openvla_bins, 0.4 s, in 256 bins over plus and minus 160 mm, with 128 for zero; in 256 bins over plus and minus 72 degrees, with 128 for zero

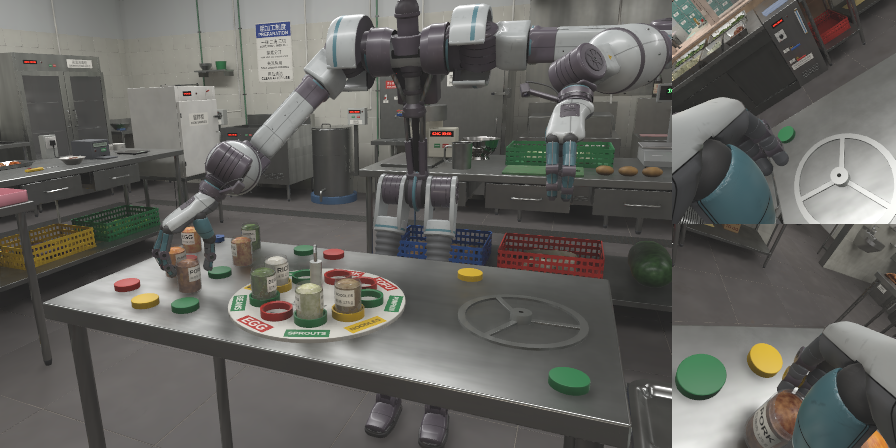R -340 96 1187, 3 97 25, -93 12 -35, 58, tips 21 16 154, 30 95 155, 6 94 155. L 435 -75 1014, 2 97 25, 37 -24 90, 75, tips 21 -10 153, 30 -106 155, 6 -106 155. Base. Camera 445, -3 -97 -25

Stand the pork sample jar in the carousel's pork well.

128 128 128 128 128 128 92 128 131 128 128 123 128 128 123 128 128 128 128 128 128 128 162 128 128 128 128 128 128 128 128 128 128 128 128
